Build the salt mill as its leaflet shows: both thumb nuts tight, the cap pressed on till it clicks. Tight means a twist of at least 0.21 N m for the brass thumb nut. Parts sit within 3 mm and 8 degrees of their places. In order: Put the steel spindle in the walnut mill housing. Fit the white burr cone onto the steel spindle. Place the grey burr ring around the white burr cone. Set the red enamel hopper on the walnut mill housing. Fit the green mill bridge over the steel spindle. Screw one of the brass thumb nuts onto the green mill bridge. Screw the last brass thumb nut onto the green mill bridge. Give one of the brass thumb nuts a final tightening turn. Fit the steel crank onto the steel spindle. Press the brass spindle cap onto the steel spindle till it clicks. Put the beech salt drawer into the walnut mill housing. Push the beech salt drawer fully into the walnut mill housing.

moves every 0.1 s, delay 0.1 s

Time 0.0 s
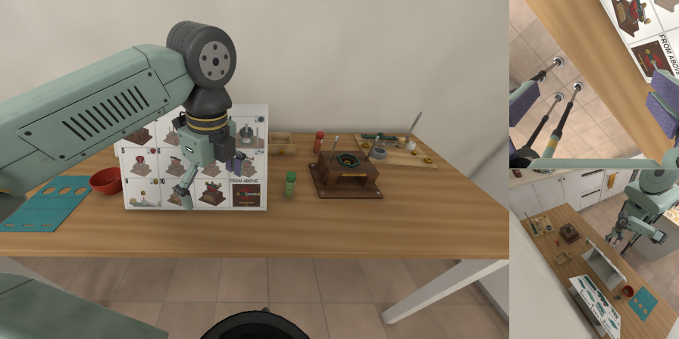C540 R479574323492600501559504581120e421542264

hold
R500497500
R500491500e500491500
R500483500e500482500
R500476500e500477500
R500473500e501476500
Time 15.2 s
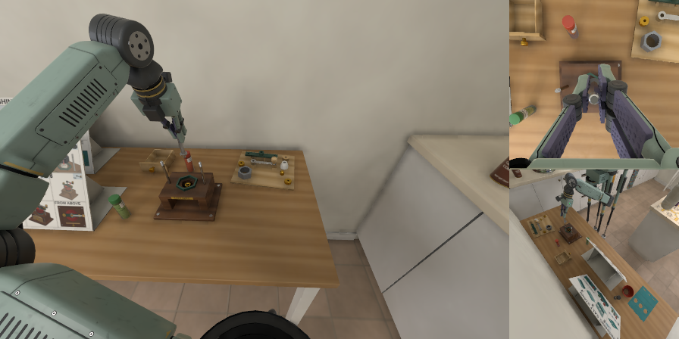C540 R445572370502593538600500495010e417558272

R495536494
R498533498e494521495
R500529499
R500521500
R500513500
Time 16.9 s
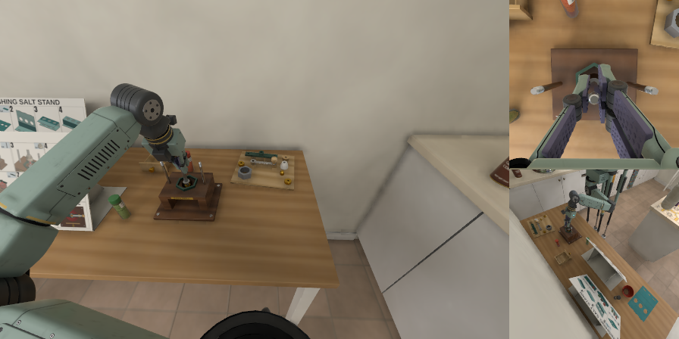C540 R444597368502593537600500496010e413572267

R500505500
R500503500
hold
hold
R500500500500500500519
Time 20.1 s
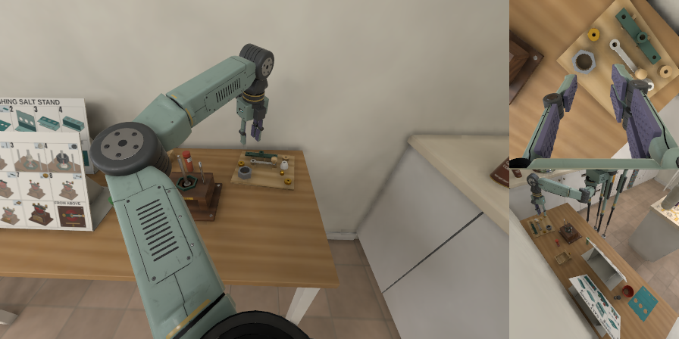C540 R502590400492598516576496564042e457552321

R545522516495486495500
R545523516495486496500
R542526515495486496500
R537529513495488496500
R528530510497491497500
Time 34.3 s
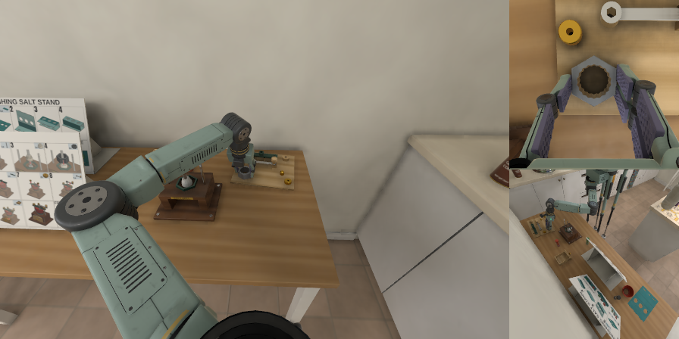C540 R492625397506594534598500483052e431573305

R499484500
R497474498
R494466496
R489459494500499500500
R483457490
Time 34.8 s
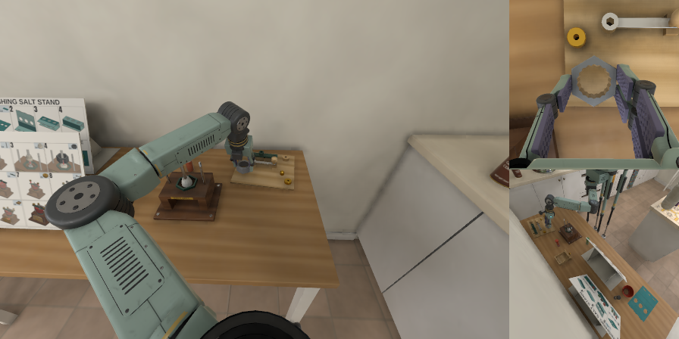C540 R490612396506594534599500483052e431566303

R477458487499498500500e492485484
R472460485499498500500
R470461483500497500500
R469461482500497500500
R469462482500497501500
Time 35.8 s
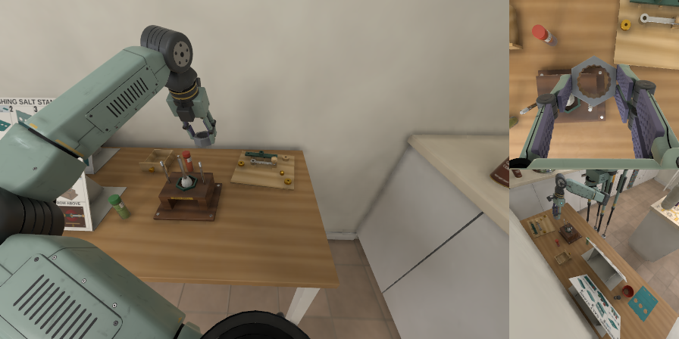C540 R458571377503594535600500492052e422551279

R469503477500497500500
R475517480
R484527487499499500500
R491535493
R497538497
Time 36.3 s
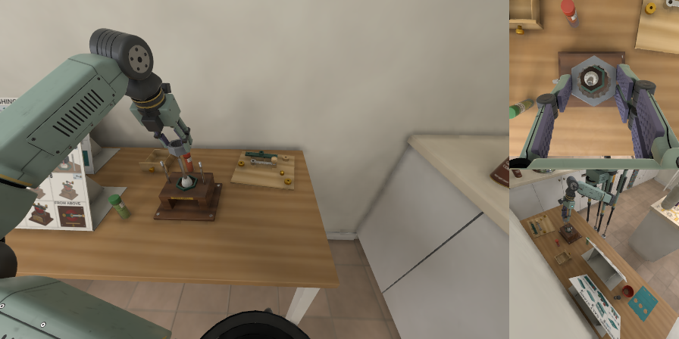C540 R445578367502594535600500496052e416558268

R499538499
R500534499
R500529500
R500520500
R500512499
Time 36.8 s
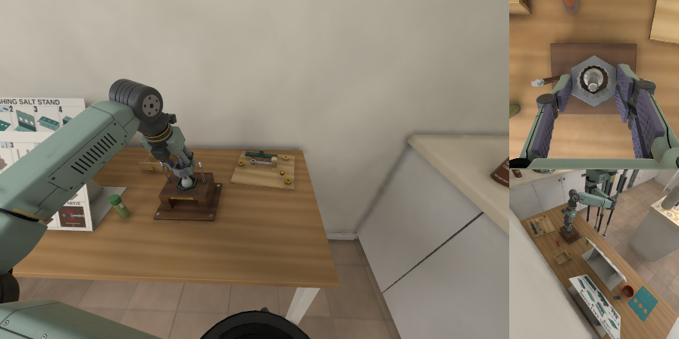C540 R444597367502594534600500496052e413567265

R500505499
hold
hold
hold
R500503500
R500506500
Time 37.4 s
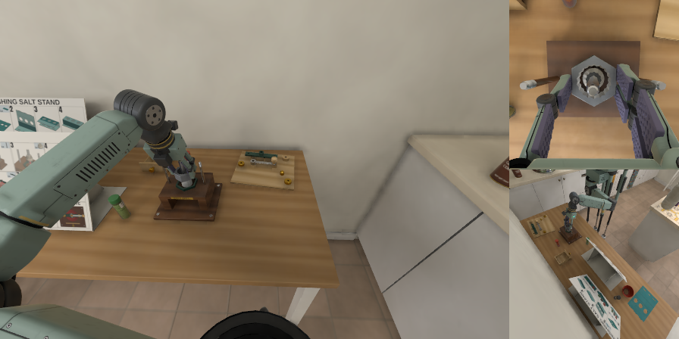C540 R444599367502594534600500496052e413568265

R500509500e499507500
R500510500501500501500e499508500
R500511500
R500510500
R500509500
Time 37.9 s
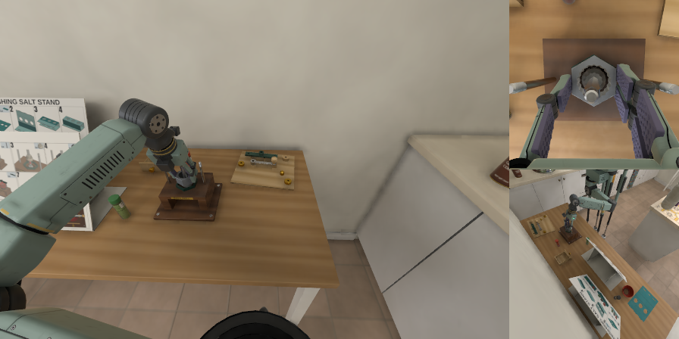C540 R444604367501594535600501496052e412572264

R499508500
R500507500
R500504500
hold
hold
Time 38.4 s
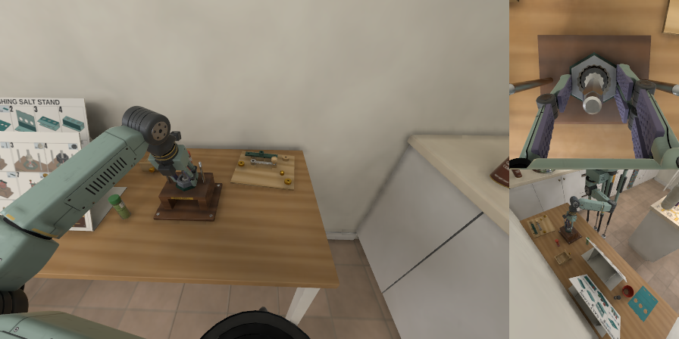C540 R444607367501594535600501496052e412573264

R500501500500500500514
R500501500500500500511
hold
hold
hold
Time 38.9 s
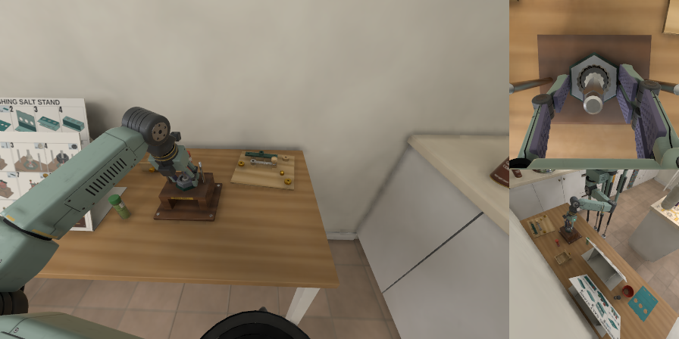C540 R444608367501594535600501496063e412573263

hold
R500496500
R500490500
R500482500
R500473500
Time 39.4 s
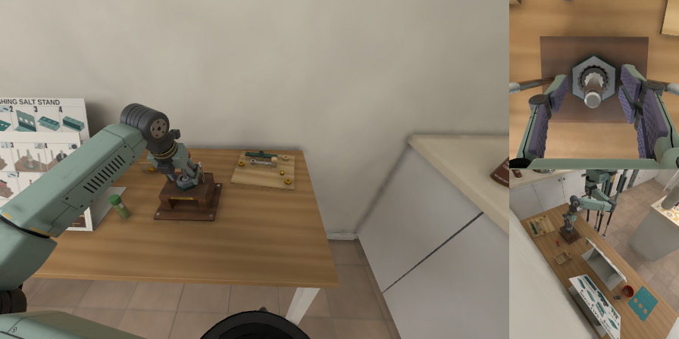C540 R444603367501594535600501496063e412571264

R500464500
R501457501
R503455503499500500540
R506454506500500501540
R512457510500499502540
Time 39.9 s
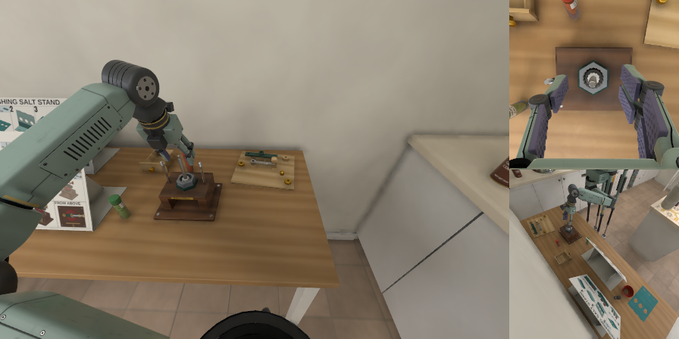C540 R445581368500594535600501496067e416558268

R518460515500498503539
R522463520500498503500
R525468523500498503500
R526471523500498504500
R523475520501499504500
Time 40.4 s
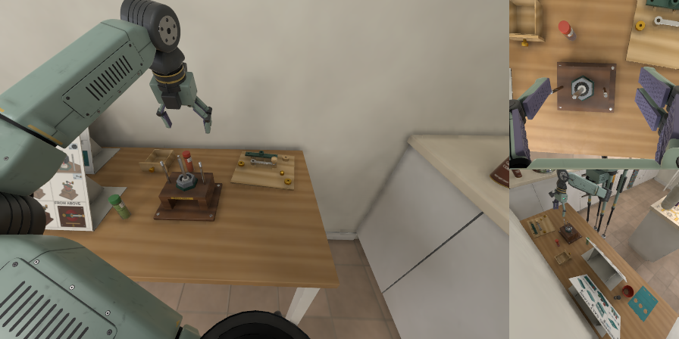C540 R457562378494594534600507499106e427543283

R518480516501499503500
R512486511501499502500
R507493506
hold
R500500500500500500500
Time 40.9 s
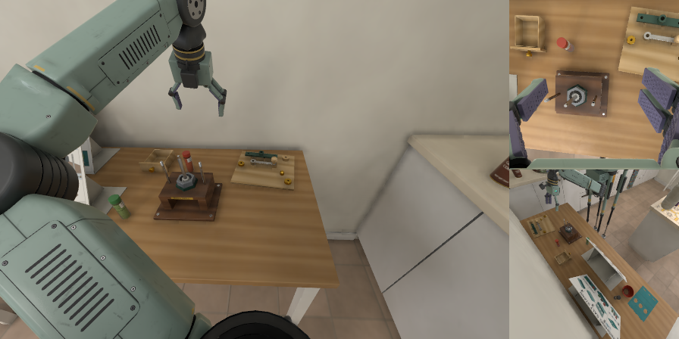C540 R463555383491593535600510501106e433538289

hold
R500500500
B501501502
B504505507
B508510514
B512515522
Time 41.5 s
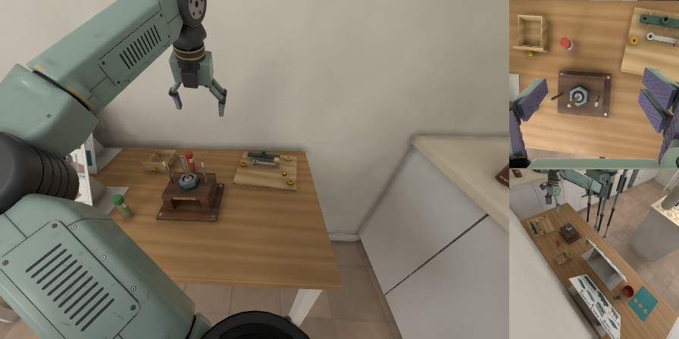C540 R463555383490593535599510501106e433538289

B516520530
B520525538
B523529543
B526534549
B529538554
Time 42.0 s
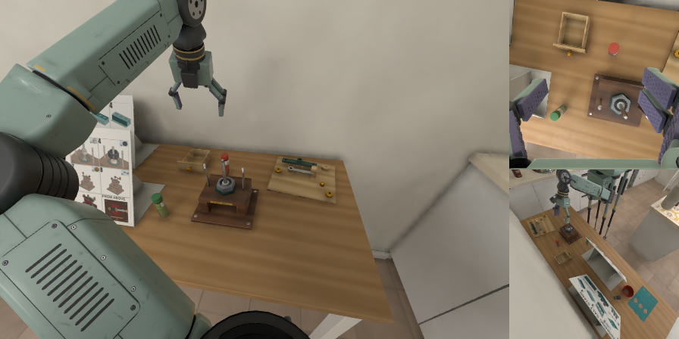C540 R463555383490593535599510501106e433538289

B531540558
B532542561
B533544564
B533545565
B534545565
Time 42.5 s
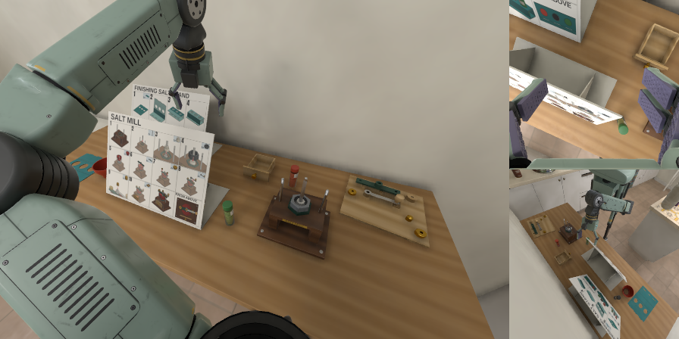C540 R463555383491593535600510501106e434538289

B534545566
B533544564
B532543562
B530540558
B529537555
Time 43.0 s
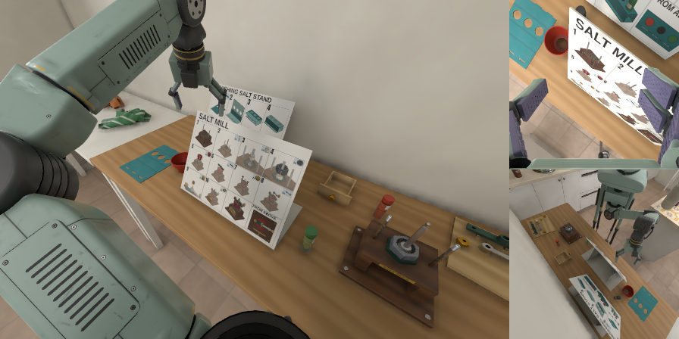C540 R463555383491593535600510501106e433538289

B526533549
B524530545
B520525538
B516521531
B513516524
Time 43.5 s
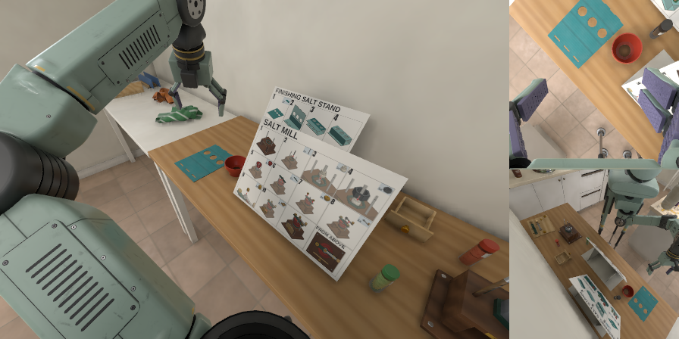C540 R463555383491593535600509501106e433538289

B509511516
B505505508
hold
hold
hold
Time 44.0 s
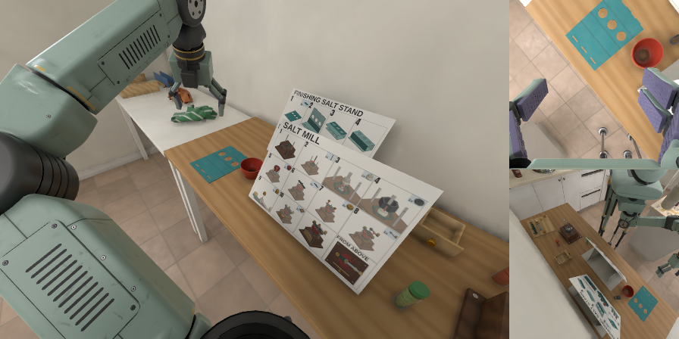C540 R463555383491593535600510501106e433538289

hold
hold
R507509504500500499505
R515518508
R521527512499499499500
R525532513499499498500
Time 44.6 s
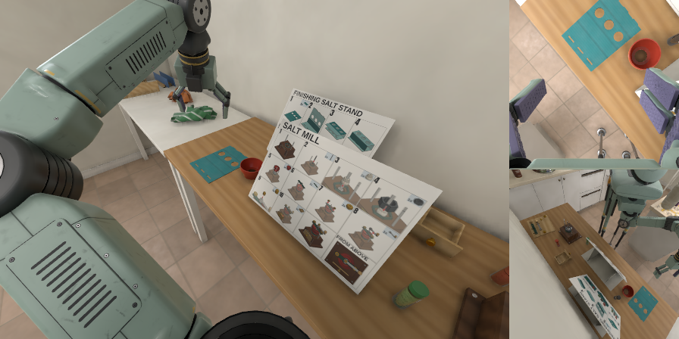C540 R467560385491593535600509501111e434540292

R528535515500499497500
R528535515500499497500
R529536515499499498500
R529536515499499498500
R529537515500499497500
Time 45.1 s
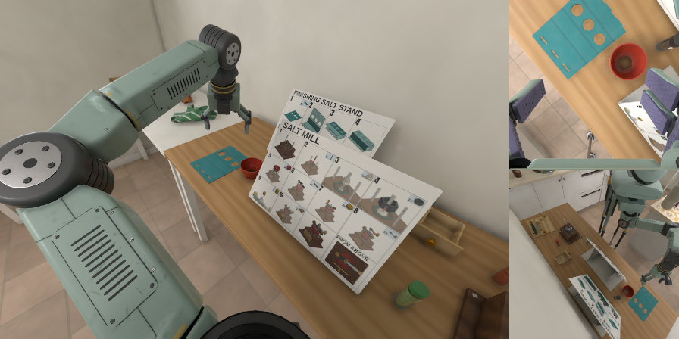C540 R483579393494594532600505503111e438547302

R528537515500499497500
R525538514500500498500
R523540512500500498500
R517537509500500498500
R512533506
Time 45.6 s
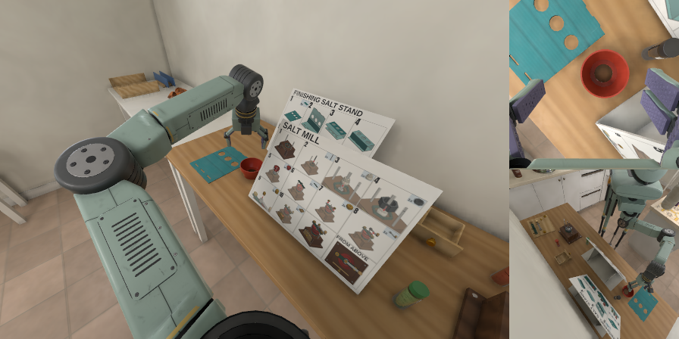C540 R496600400498595532600501504111e442556312

R507525503500500499500
R502515501
R500507500
hold
R500500500
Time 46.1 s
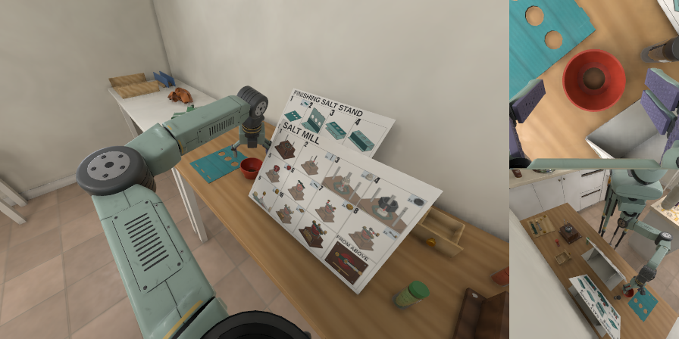C540 R499610402499595531600500504111e442560313

hold
R500501500
R500508500
R500517500
R499524500
R500526500
R500524500
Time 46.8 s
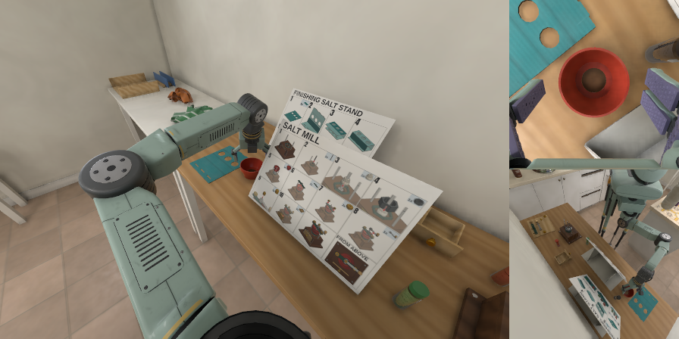C540 R499618402499595531600500504111e441564313

R500518500
R500511499501499500500
R500505500
R500502500
hold
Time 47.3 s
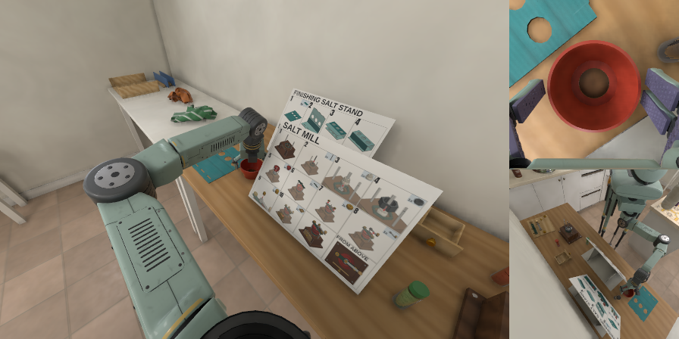C540 R499625402498595532600500505111e441567314

R500500500500501500460
R500500500500500500460
R500500500500500500460
R500500500500500500460
R500500500500500500460
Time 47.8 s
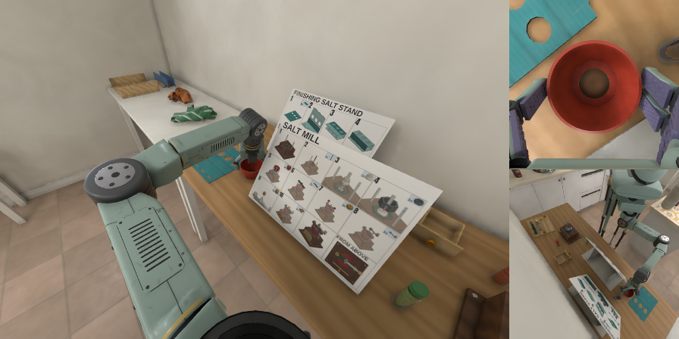C540 R499625402499595532600500505095e441567313

R500500500500500500490
R500500500500500500490
R500500500500500500490
hold
hold
R500492500
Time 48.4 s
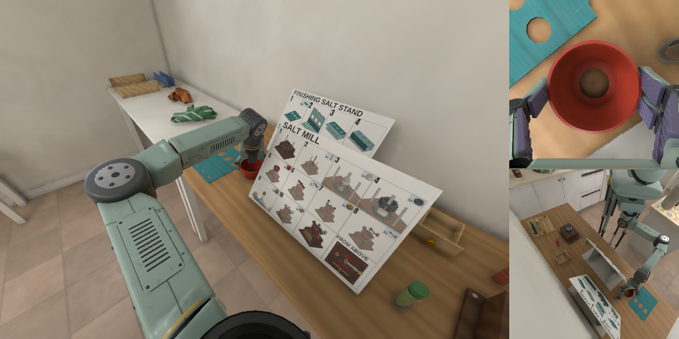C540 R499625402499595532600500505094e441567313

R500483500
R500471500
R499463499e503486499
R497455499500503500500
R495450498500506500500
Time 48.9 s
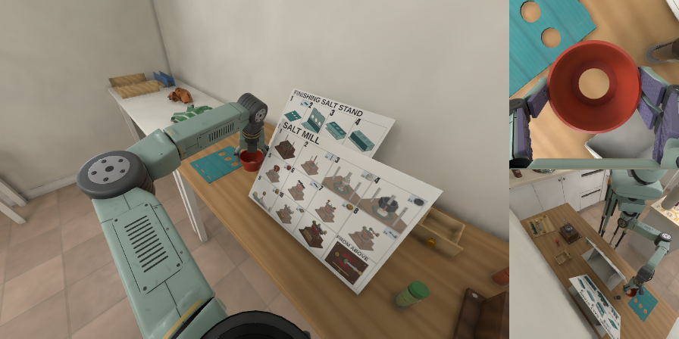C540 R498609401499595532600500503094e441560312

R492450497500510500500
R488451496500513500500
R485453495500516500500
R484453495500518500500
R484453494500518500500
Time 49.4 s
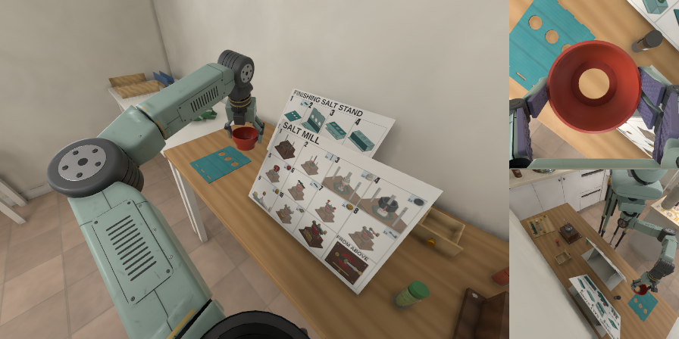C540 R492582399508595531597499477094e440551307

R484455494500518500500
R483454494500518500500
R483455494500518500500
R486460495500516501500
R488465496500514501500
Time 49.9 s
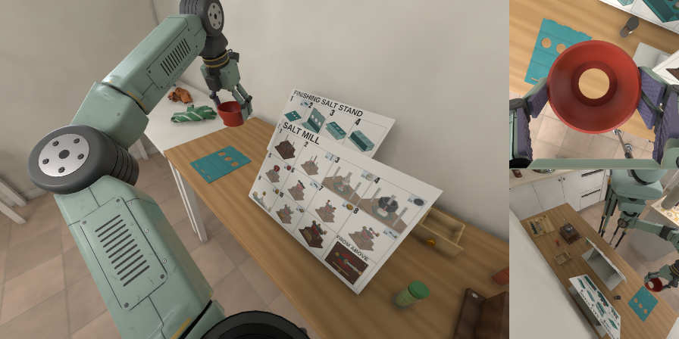C540 R483558396518595527584499446094e443544306

R492475497500510500500
R495485498500506500500
R497493499
hold
R500499500
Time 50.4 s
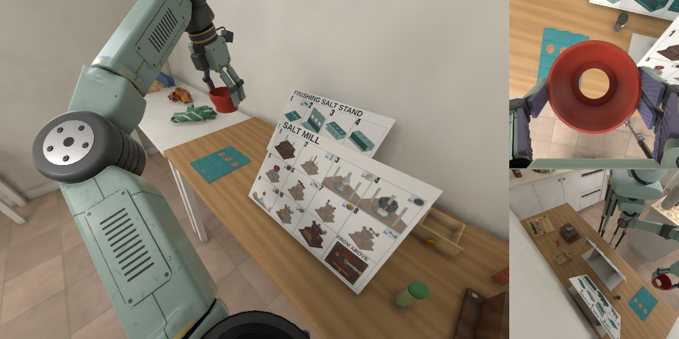C540 R480551395521595525578499438094e446541307

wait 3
B499499499
B497496498
B493493497
B489489495
B486485492
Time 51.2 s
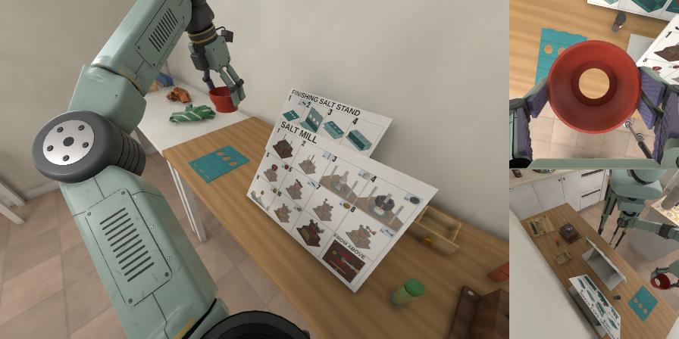C540 R480551395521595525578499438094e447541306

B482481490
B479478489
B476475488
B474473486
B471470484
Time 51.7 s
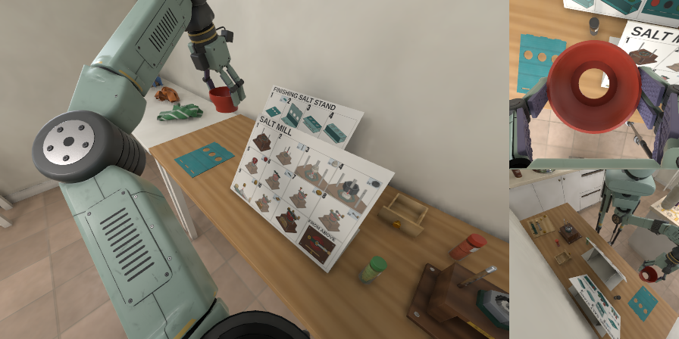C540 R480551395521595525578499438094e448541306

B467466483
B465464482
B463462480
B461460479
B461459479
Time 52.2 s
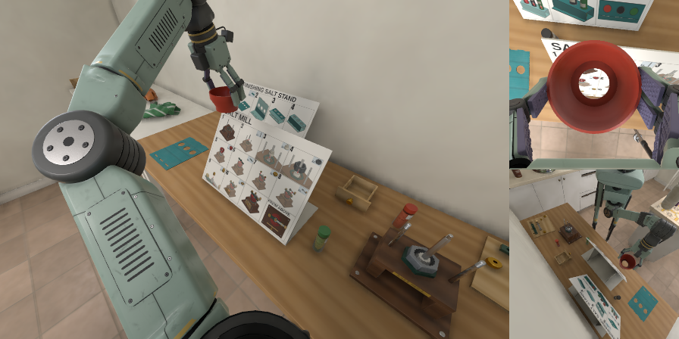C540 R480551395521595525578499438094e449541305

B460458479
B458457478
B458457478
B457457478
B457457478
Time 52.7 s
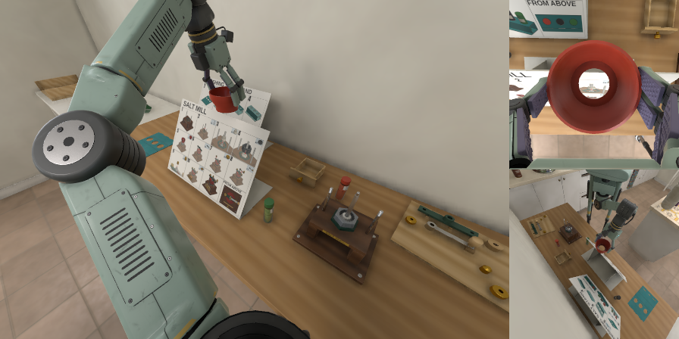C540 R480551395521595525578499438094e449541305

B457456477
B459457478
B460459479
B461460479
B462461480
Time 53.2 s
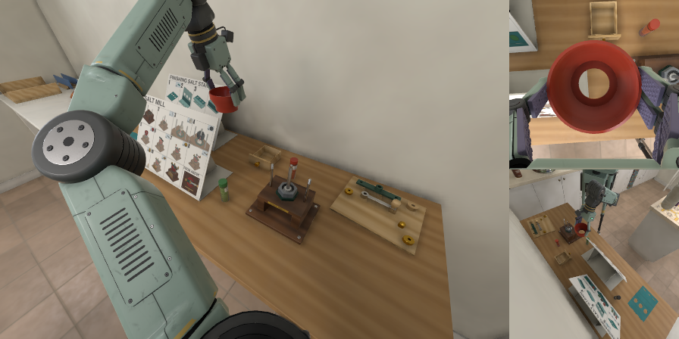C540 R480551395520595525578499438094e449541305

B464463481
B466465482
B469468484
B473471485
B475474486
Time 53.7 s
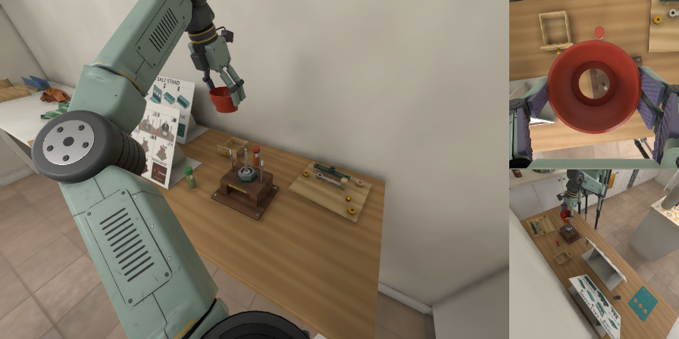C540 R480551395520595525578500438094e448541306

B478477488
B481480490
B485484492
B488487494
B492491496
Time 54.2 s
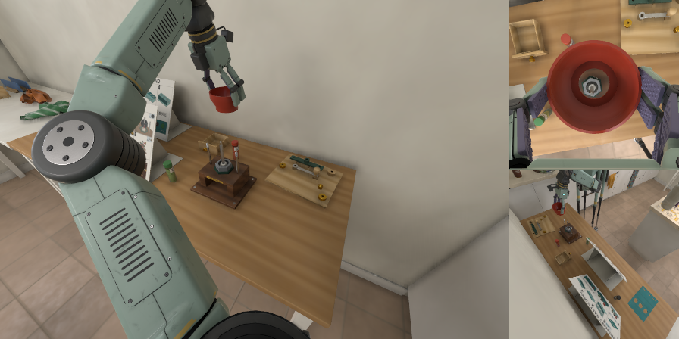C540 R480551395520595525578499438094e446541306

B495495497
hold
hold
R495507499500504500500
R491514496500508500500
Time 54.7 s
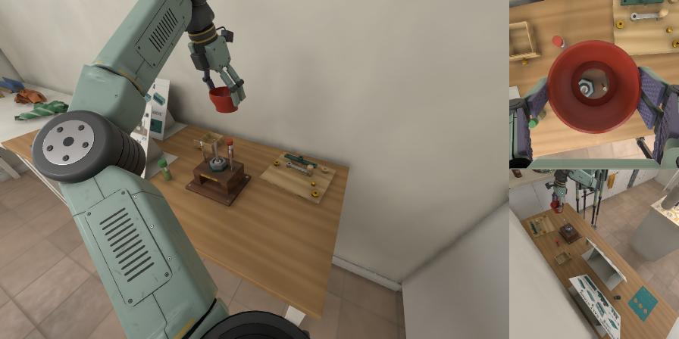C540 R480551395521595525578499437094e445542306

R485520495500512499500
R483523494500514499500
R482527494500515500500
R483528494500515500500
R485530495500513500500
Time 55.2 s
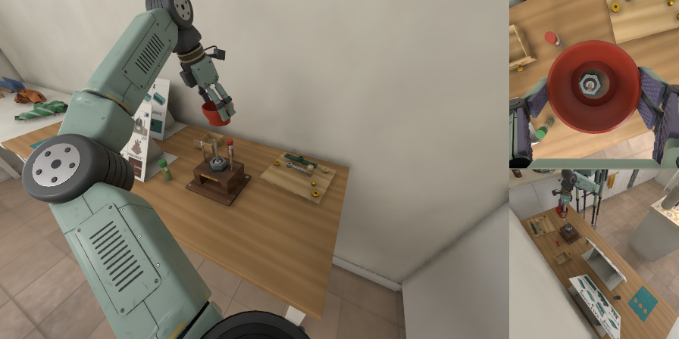C540 R472563392527594519560499420094e436552304

R489531496500509500500
R493532497500505500500
R496534498
R498534500500501500500
R500533500
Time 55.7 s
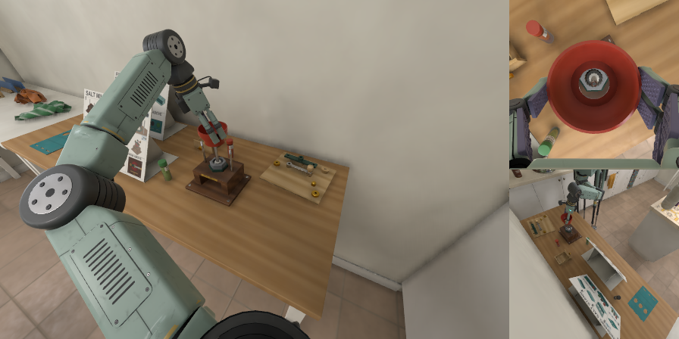C540 R467582391529594516550500414094e430563301

R500530500
R500527500
R500518500
R500511499
R500504499
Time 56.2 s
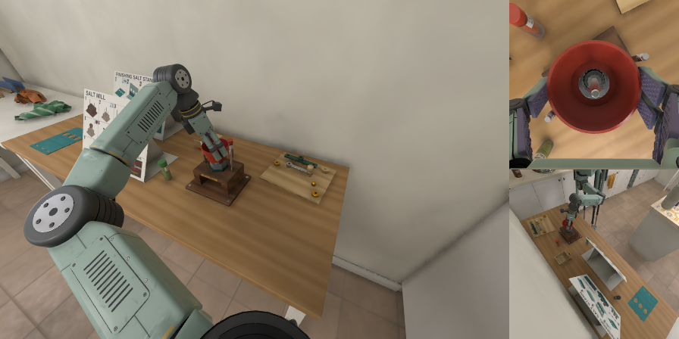C540 R467595391529594516550499413094e427570299

R500501500
hold
hold
R500501500
R500503500
R500506500
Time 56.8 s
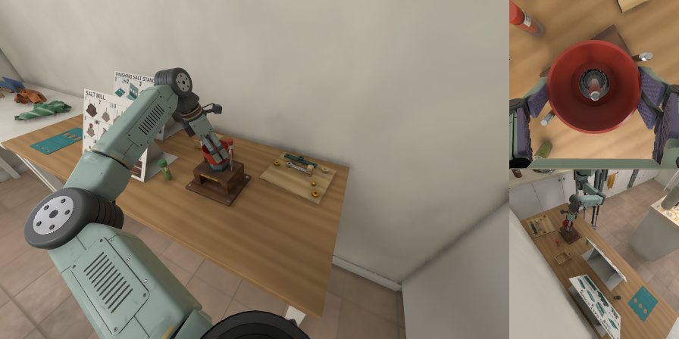C540 R468597391529594516550500413094e427571299

R500507500
R500507499
R500506499
R500504500
R500503500
